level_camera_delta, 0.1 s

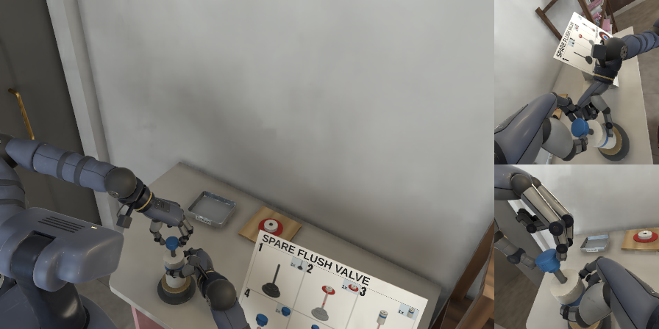R -154 965 748, -80 53 28, 33 0 94, 32, tips 21 14 124, 15 78 125, 6 45 63, -10 43 56, -22 41 51. L -164 867 748, 0 100 1, -100 0 -7, 33, tips 16 -25 123, 23 -73 125, 7 -73 124, -10 -40 65, -21 -39 58. Base. Camera 1078, 3 63 78, 100 -4 0

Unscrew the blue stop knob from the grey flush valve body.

R500502500499500500485t499532492i504470492m500500500r500500500l500500500 L501501501499541500508t500506502i501497500m500498501r500500502l500500501
